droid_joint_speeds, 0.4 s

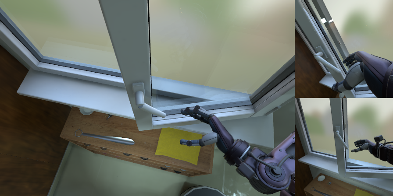R joints 15 120 22 134 58 -81 156, 425 -327 1553, 94 9 -32, 14 -98 13, 64, tips 13 1 104, 18 77 105, 3 78 105, -10 78 102, -23 79 90. Torso joints 874. Camera 471 -182 2023, 13 -39 -91, -97 -23 -4

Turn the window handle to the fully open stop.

[-0.15, 0.06, -0.04, -0.34, 0.01, 0.28, -0.15, 0.44, 0.000, 0.017, 0.000, 0.000, -0.019, 0.000, 0.000, -0.017, 0.000, 0.000, -0.016, 0.000, 0.000, -0.021, 0.001, -0.002]
